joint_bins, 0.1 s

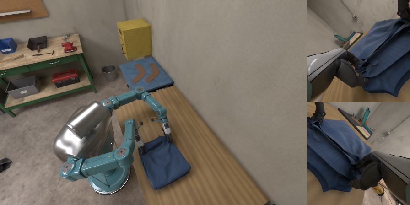R joints 116 -17 -103 94 84 -114 157, 419 50 868, 8 -9 -99, 64 -76 12, 43, tips 15 16 124, 21 76 125, 4 74 125. L joints 90 55 -79 98 97 -40 -20, 601 174 867, 15 -21 -97, -56 79 -25, 46, tips 15 -16 125, 21 -78 125, 4 -77 125. Torso joints 179. Base. Camera 625 -390 1924, -15 65 -75, 98 20 -2

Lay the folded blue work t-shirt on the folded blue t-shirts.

128 129 129 129 128 128 128 148 128 128 128 128 128 128 128 129 128 130 128 127 128 127 125 130 133 128 127 127 128 131 128 128 128 128 128 128 128 128
